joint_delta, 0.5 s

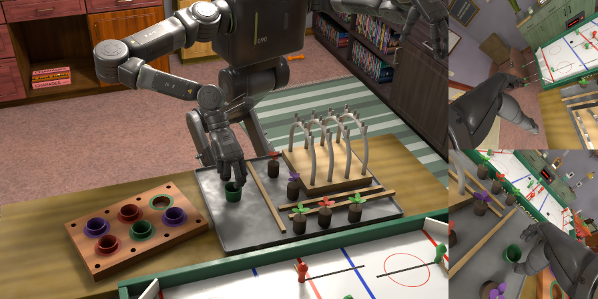R joints 67 82 -80 124 46 -58 62, 422 -358 84, 0 0 -100, 99 -12 0, 59, tips 15 10 124, 24 83 126, 6 84 125, -10 40 66, -21 39 60. L joints 100 10 -48 66 47 -106 38, 599 81 426, 0 0 -100, -100 0 0, 96, tips 15 12 123, 21 -106 124, 4 -106 125, -13 -107 122, -28 -104 102. Torso joints 286. Base. Camera 1406 -931 979, -71 40 -58, 50 87 -2

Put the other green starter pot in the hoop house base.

R452479478472431542540489t500505500i500495500m500495500r500500499l500500500 B500500500
